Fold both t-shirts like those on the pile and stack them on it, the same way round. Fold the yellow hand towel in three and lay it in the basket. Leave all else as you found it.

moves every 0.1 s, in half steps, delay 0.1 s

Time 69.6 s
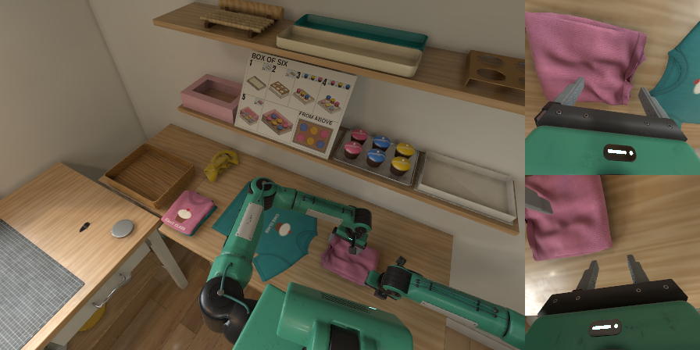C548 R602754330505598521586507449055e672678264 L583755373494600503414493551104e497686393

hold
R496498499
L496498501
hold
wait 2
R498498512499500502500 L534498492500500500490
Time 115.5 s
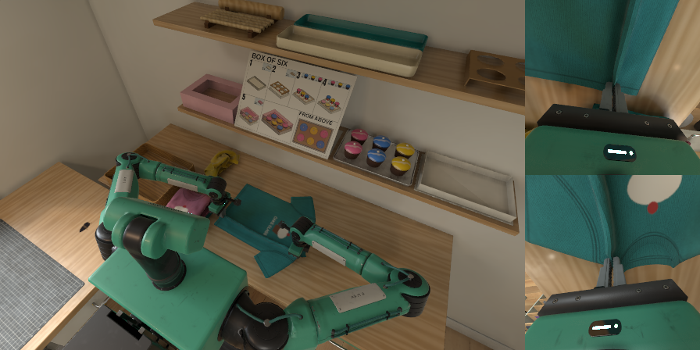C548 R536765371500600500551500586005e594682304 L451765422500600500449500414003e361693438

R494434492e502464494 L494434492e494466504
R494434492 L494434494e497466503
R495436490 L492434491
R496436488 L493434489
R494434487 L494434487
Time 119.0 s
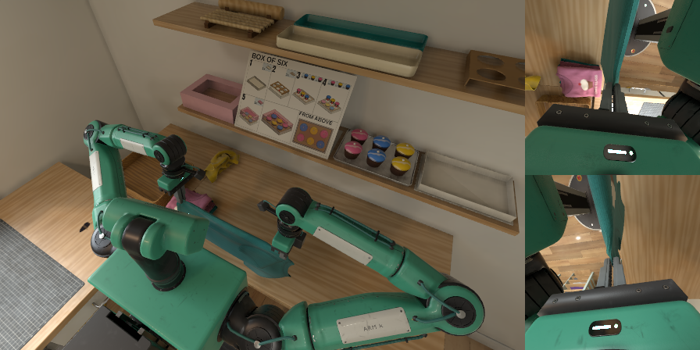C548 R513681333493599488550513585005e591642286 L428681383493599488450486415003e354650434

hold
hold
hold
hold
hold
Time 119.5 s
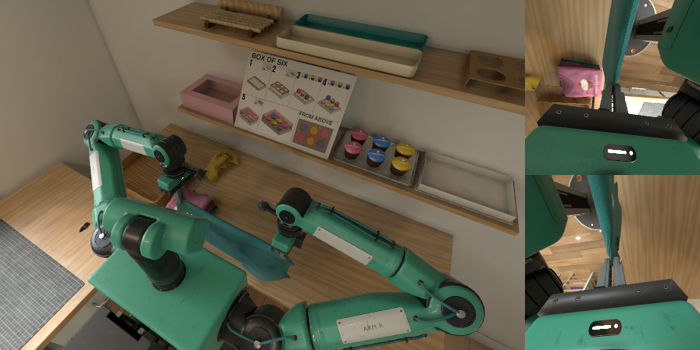C548 R513681333493599488550513585005e591642286 L428681383493599488450486415003e354650434

hold
hold
hold
hold
hold
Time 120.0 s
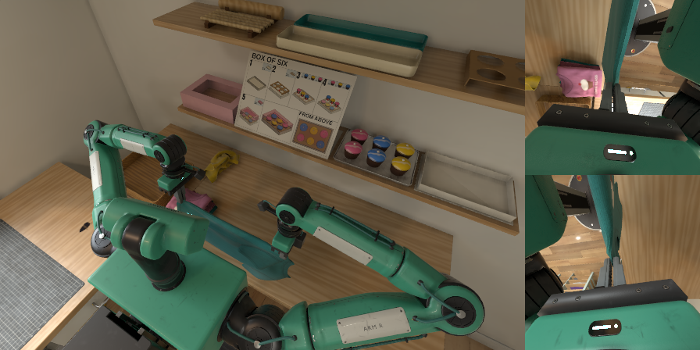C548 R513681333493599488550513585005e591642286 L428681383493599488450486415003e354651434

hold
hold
hold
hold
hold
hold
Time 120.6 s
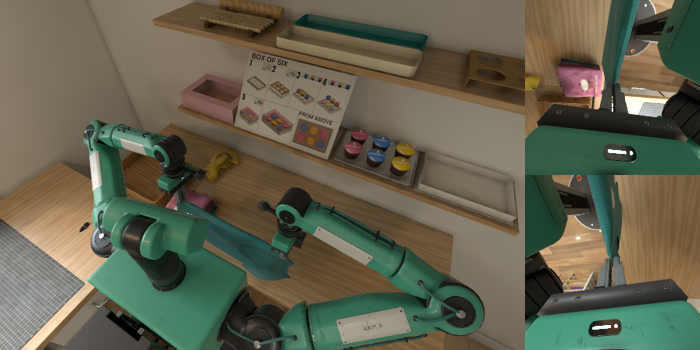C548 R513681333493599488550513585005e591642286 L428681383493599488450486415003e354651434

hold
R499506502 L501504503
R503512505 L504512506
R507516511 L507518511e499510502
R510518516 L508518515e499512502
R511520518 L511518518e499514504
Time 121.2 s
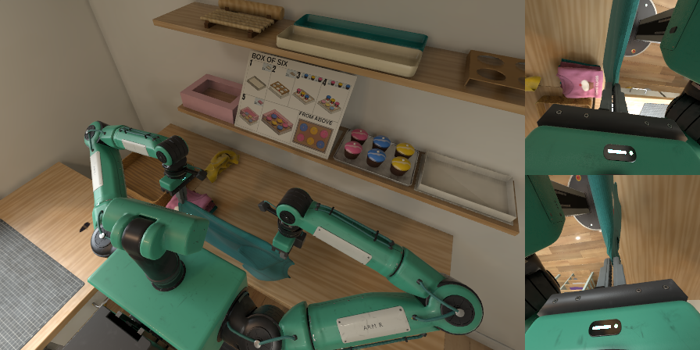C548 R514683335493599488550514585005e592643287 L429684385493599488450486415003e355652435

R511520518500500500500 L513520519
R513520523 L515522524
R518522529 L518524529
R522524537503500499500e503512509 L522526537503500499500
R525526540505500497500 L525526540
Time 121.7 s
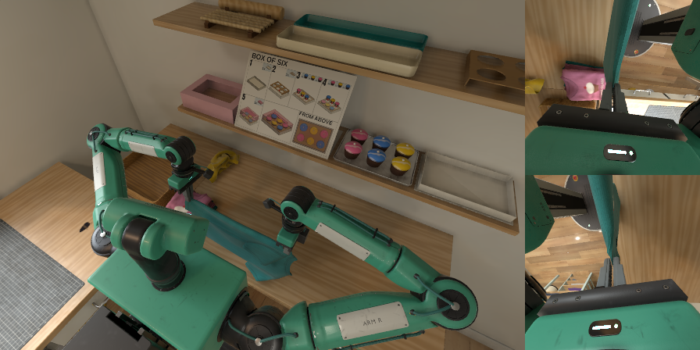C548 R517689341493599488550514585005e593647289 L433689391493599488450486415003e355656436

R526528542 L526528542505500497500
R526532542503500497500 L526532542505500497500
R527536545505500497500 L527536545505500497500
R527540545505500497500 L527540545505500497500
R527546545505500497500 L527546545506500496500e505520504
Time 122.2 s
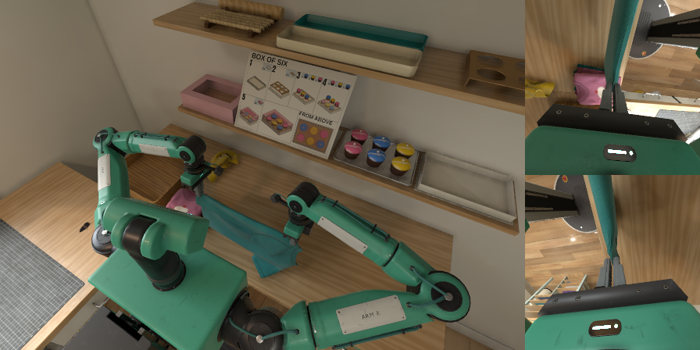C548 R524698353495599491551510586005e594652293 L440698403494599491449489414003e357662438

R527550545506500496500 L527552545506500496500
R527552545506500496500 L527552545506500496500
R525552544505500497500 L527552545
R526552542e500522519 L526552542
R525552540e500520519 L524554542
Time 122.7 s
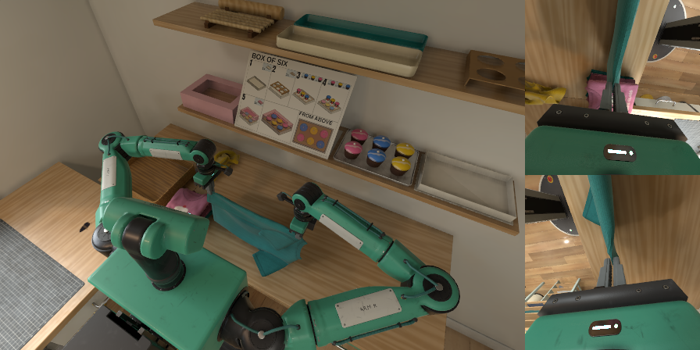C548 R531711365497600495551506586005e594659297 L447711415497600495449494414003e359669439

R525552540e499522521 L525552540
R523552539e498524525 L525552540
R523554539 L523554537
R523552539 L523554537
R523552537 L522552537
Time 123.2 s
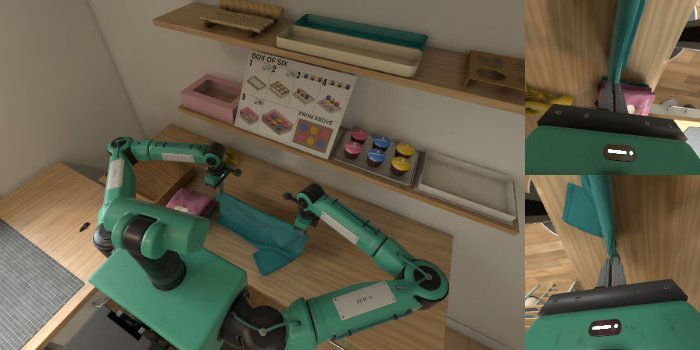C548 R538726376497600495551505586005e594664303 L454726426497600495449494414003e363676440

R522548535 L522548537
R520546534 L520546534
R520542534 L521544532
R519540532499500502500 L521540532500500500500e524514504
R520538530 L519538532e524510504
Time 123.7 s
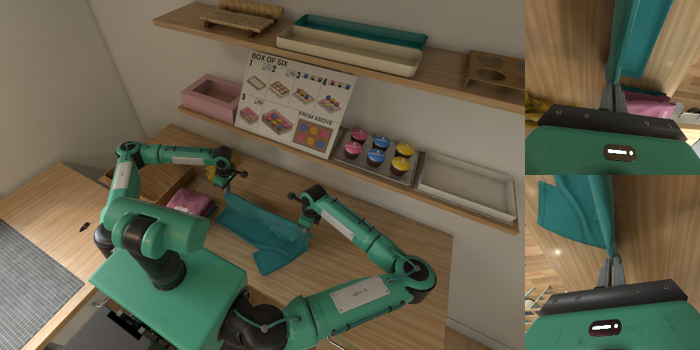C548 R544739386498600495551505586005e593671309 L459739436497600495449494414003e368682441

R520536530497500503500 L519536532497500503500
R517536531494500504500e488514536 L518536529494500504500
R517534531490500505500 L518534529490500505500
R517532531489500507500 L518534529487500506500
R518532529487500508500 L518532527487500508500
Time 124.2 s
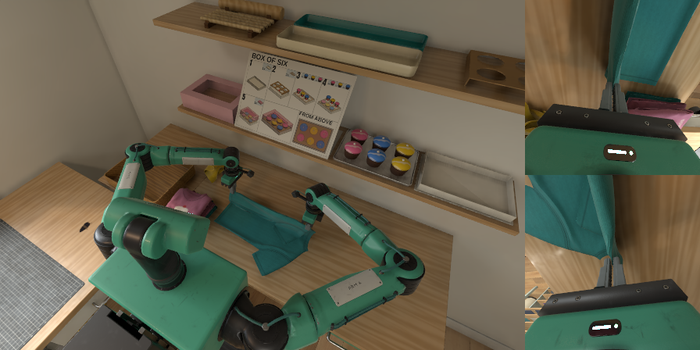C548 R549749394494599490551511586005e591675316 L464749444494599490449489415003e375685442

R518530527484500510500 L516530527486500510500
R516528527484500510500 L515530524484500511500
R515528526482500511500 L515528526482500511500
R515526524482500511500 L515526524482500511500
R515524524479500512500 L515524524479500512500
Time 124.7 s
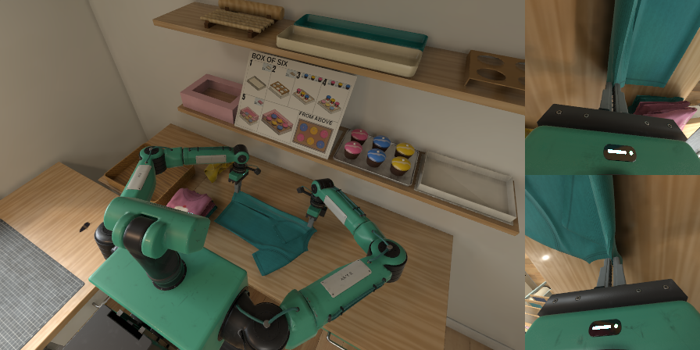C548 R553758402486596476549528583005e585681327 L469758452486596476451472417003e387690443

R515522524479500512500 L514522521479500514500
R512520521479500512500 L512518521479500512500
R507510511487500508500 L507510511487500508500
R501502503
hold
